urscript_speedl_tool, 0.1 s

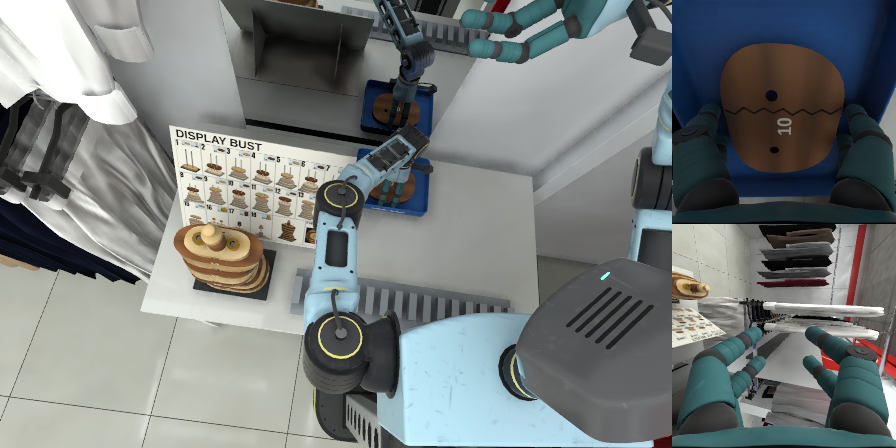R 157 240 299, -96 25 -9, -25 -97 -1, 44, tips 19 -30 131, 19 30 131, -19 30 131, -19 -30 131. L 250 986 487, -1 100 0, -15 0 -99, 112, tips 19 71 128, 19 -73 127, -19 -72 128, -19 71 129. Base. Camera 1006, 9 94 34, 100 -9 0

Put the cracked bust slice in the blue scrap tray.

speedl(in_tool([0.003, 0.001, 0.000, 0.00, 0.00, 0.00]), a=5) # right
rq_move(152) # right
set_thumb([0.000, 0.000, 0.000]) # right
set_index([0.000, 0.000, 0.000]) # right
set_middle([0.000, 0.000, 0.000]) # right
set_ring([0.000, 0.000, 0.000]) # right
speedl(in_tool([0.000, 0.000, 0.000, 0.00, 0.00, 0.00]), a=5) # left
rq_move(0) # left
set_thumb([0.000, -0.011, 0.001]) # left
set_index([0.000, 0.009, 0.005]) # left
set_middle([0.000, 0.009, 0.005]) # left
set_ring([0.000, 0.000, 0.000]) # left
set_base([0.000, 0.000, 0.00])
